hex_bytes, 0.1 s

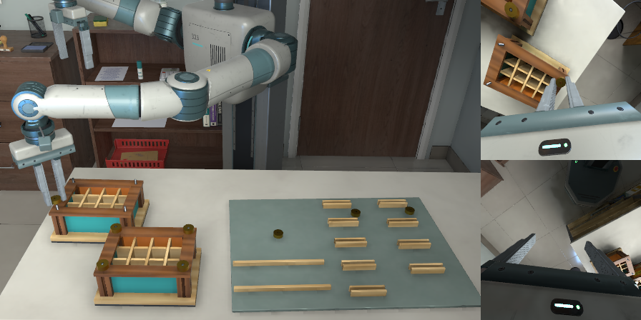R -511 491 1391, 0 100 0, 77 0 -63, 128. L -448 674 910, -1 100 0, -78 0 -62, 24. Base. Camera 801, 1 52 85, 100 -1 0

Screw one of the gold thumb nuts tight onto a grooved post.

800800800800800800000802801812800800800FF3800800800
